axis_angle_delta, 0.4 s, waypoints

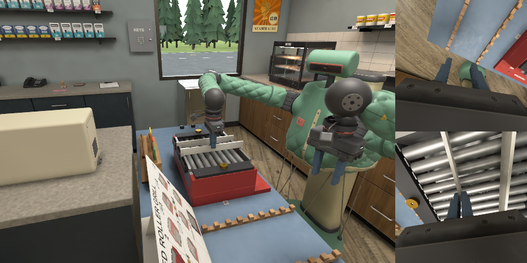R 738 105 181, 0 0 -100, -1 -100 0, 5. L 582 536 282, 0 0 -100, 24 -97 0, 42. Base. Camera 1038 898 613, -26 -88 -40, -96 28 0

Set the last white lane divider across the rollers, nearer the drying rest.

right position: 0.0 0.0 -1.0; gripper: 0.0
left position: 0.0 0.0 0.0
base: 0.0 0.0 0.0
